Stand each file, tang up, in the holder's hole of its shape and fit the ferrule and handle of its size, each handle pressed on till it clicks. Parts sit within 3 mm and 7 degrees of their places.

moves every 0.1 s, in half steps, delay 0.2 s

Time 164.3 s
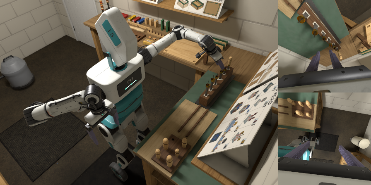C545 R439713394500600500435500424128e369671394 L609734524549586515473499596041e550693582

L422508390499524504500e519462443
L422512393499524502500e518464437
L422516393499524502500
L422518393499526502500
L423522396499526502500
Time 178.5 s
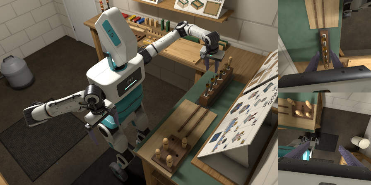C545 R439713394500600500435500424128e369671395 L588724505514598514419503559045e554678564

L413504399482496512500e504486457
L413510399482496512500e504486455
L413514399482496512500e503488452
L412518401482496512500e504492450
L412522401482496512500e503494449
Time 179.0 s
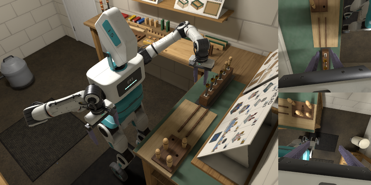C545 R439713394500600500435500424128e369671395 L564725478504600499417504555045e555674552

L412528401482496512500e506506444
L415532400482494512500
L417538401481494514500
L417544404481496514500
L421550406482496512500
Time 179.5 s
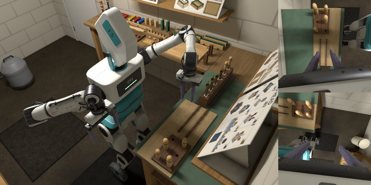C545 R439713394500600500435500424128e368671395 L541733452495599485414503551045e556674536

L422556407481496511500e497516440
L423562410481496511500
L425566414482496512500
L427568415482496512500
L429568415481496511500
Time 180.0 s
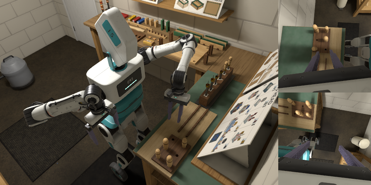C545 R439713394500600500435500424128e369671395 L520748428486594470412502548045e555680518

L433566420481496511500
L438560427483496511500e481532442
L449548442487496508500
L466534458491496506500
L483518479493498503500
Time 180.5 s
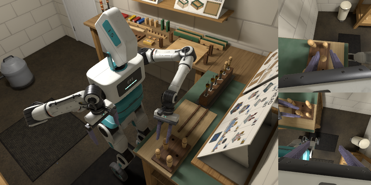C545 R439713394500600500435500424128e369671395 L503765408479588457410500544045e551688502

hold
hold
hold
hold
L495518489
L492534480
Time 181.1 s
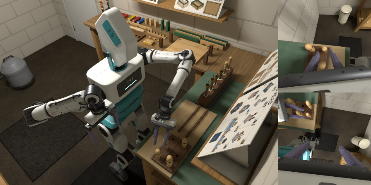C545 R439713394500600500435500424128e369671395 L501767405479587455410500543045e550690500

L488544475
L488546475
L488544478
L491534482
L497520491
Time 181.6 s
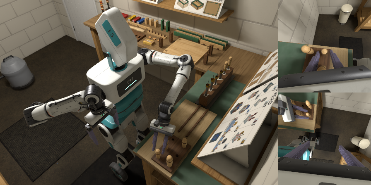C545 R439713394500600500435500424128e369671395 L498777400478587455410500544045e546697493

L499506497
hold
L500500500500500500460
L500500500500500500460
L500500500500500500460
hold
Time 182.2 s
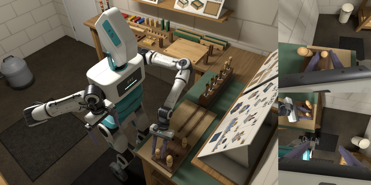C545 R439713394500600500435500424128e369671395 L497781398478587455410500543045e545699491

L500500500500500500461
hold
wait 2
L502470501
L503438502
L511422505
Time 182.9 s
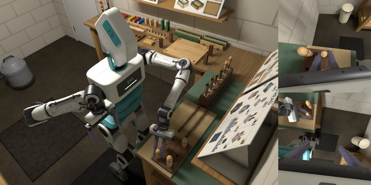C545 R439713394500600500435500424128e368671395 L497780398478587455410500543027e546697492

L521420509502498501500
L544422517500496500500
L568426528500494500500e527466554
L588436537500494500500e533478565
L599446542502492501500e533486570
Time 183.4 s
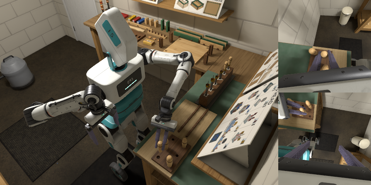C545 R439713394500600500435500424128e368671394 L505759401480587454409501541027e550688501

L604452543502492501500
L605452544500492500500
L604454550500490500500
L603456554500490500500
L601460558501490498500
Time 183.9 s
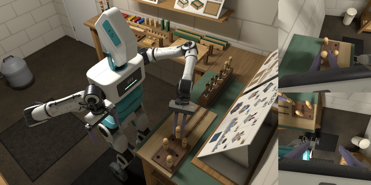C545 R439713394500600500435500424128e368671394 L532744413483586453406500534027e558686521

L598464563503492499500
L596466569502492501500e506496564
L596468573500490500500
L592470578501490498500
L587474582501490498500
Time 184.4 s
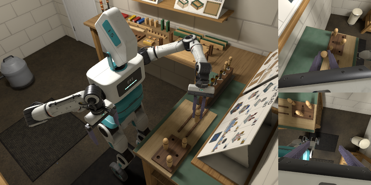C545 R439713394500600500435500424128e368671395 L560734431486586451403499526027e561686540

L585478585500490500500
L583482589500492500500
L581484592503492499500e492508555
L577486594503490499500e491502549
L573488596500490500500e491508549
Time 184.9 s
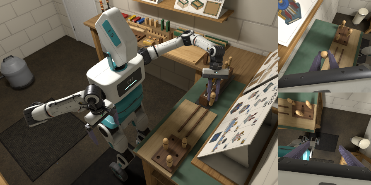C545 R439713394500600500435500424128e368671395 L583727455491586450402500517027e560689556

L571492600500490500500e491514547
L567498605501490498500e489514546
L561502608501492498500e487512544
L554506610502492501500e487516542
L548510611502490501500e484516542
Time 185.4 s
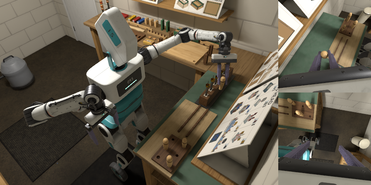C545 R439713394500600500435500424128e368671394 L603725483496586449400500508027e557692570

L543514613501490498500e482516546
L538516616501490498500
L535518617500490500500
L533520616502492501500
L531520609502492501500
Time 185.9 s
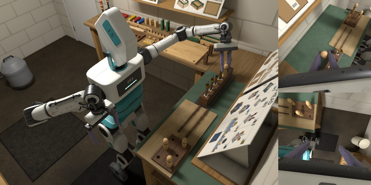C545 R439712394500600500435500424128e368671394 L614728514500586449400500499027e551698582

L527520600502492501500
L520526571
L512532539501496498500
L506522516
hold
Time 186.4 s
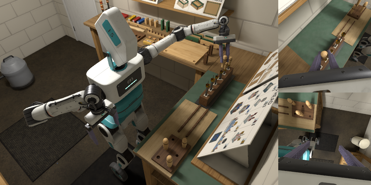C545 R439713394500600500435500424128e368671394 L621735539503586449400499494027e549701586

L498500499
hold
hold
hold
L500502500
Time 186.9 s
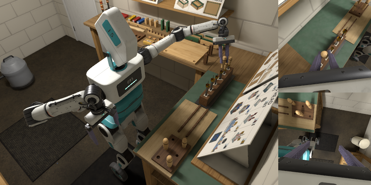C545 R439713394500600500435500424128e368671394 L622737541504586450400500492027e548701587

L500506500
L500510500
L500510500
L500510500
L500510500
L500506500
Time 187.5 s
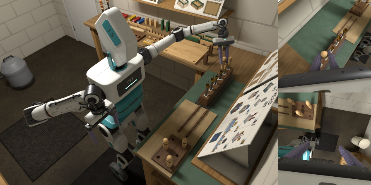C545 R439713394500600500435500424128e368671394 L622739541504586450400500492027e548702587

L500502500
hold
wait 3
L497500501
hold
hold
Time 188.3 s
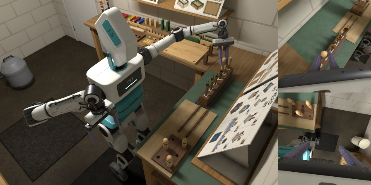C545 R439713394500600500435500424128e368671394 L622740541504586450400500492027e548703588

hold
L500520500
L500540500
L500544500
L502536501
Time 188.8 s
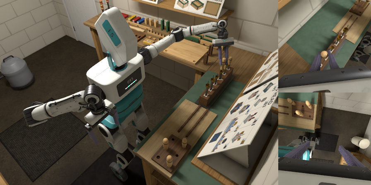C545 R439713394500600500435500424128e368671394 L621743541504586450400500493027e547704589

L500528500
L499522502
L499524502
hold
hold
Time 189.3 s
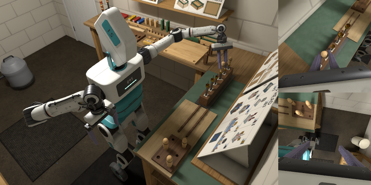C545 R439713394500600500435500424128e368671394 L621749540505586449400501492027e546705590

L499512504
L499502504501500503514
L501500503
L499500502502500501500
hold
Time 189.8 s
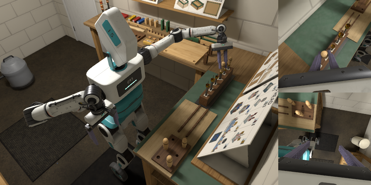C545 R439713394500600500435500424128e368671394 L622749541504586449400501493027e546705590

hold
hold
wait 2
L500470500
L498440499500500500504
L492424490500502500500
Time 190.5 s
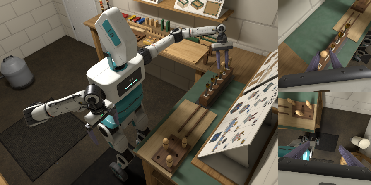C545 R439713394500600500435500424128e368671394 L621748541504586450400500493041e547705590

L485424476
L466440446502506501500e500480493
L444456417502510501500
L434464404500512500500
L432470400499512502500
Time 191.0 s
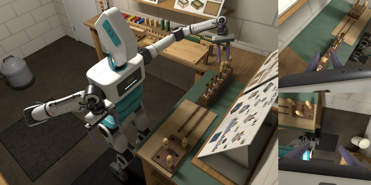C545 R439713394500600500435500424128e369671395 L616730532502586450400500496045e548700587

L431478399499512502500
L427486396499514502500
L427496396499514502500
L430504396499512502500
L430514396497512501500e512482474
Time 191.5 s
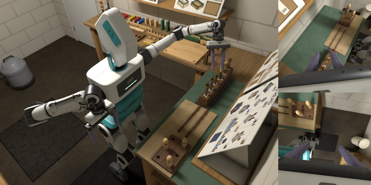C545 R439713394500600500435500424128e369671395 L597723504497587450400500507045e550698583

L431522399498514499500e514484471
L431528399499512502500e519486460
L432534400499512502500
L434540401497512501500
L434542404497512501500
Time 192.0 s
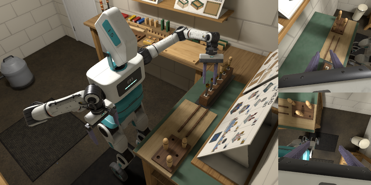C545 R439713394500600500435500424128e368671394 L578729476491587451402500519045e555693573

L435548406499512502500
L438554406500512500500e519492428
L439562407498512499500e515496426
L439566411498512499500e513506422
L441570415497512501500e511514418
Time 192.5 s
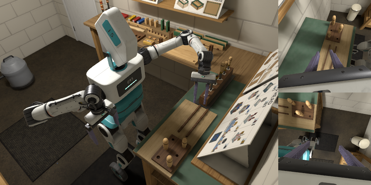C545 R439712394500600500435500424128e368671395 L560742450485587453405500530045e561692554

L446572416499512502500
L451572422498512499500
L454566429498510499500
L464552445498506499500
L475536462498504499500
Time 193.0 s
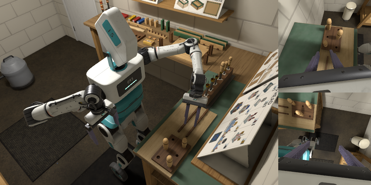C545 R439713394500600500435500424128e368671394 L544761427479587455409500541045e563697530

L489518481
hold
hold
hold
hold
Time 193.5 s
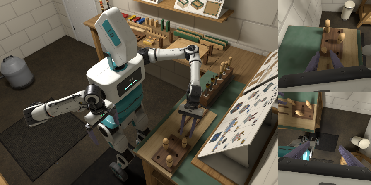C545 R439713394500600500435500424128e368671394 L540767420478587455410500543045e562699525

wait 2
L498518489
L494536479
L491546477
L491544477
L490540479e493514474
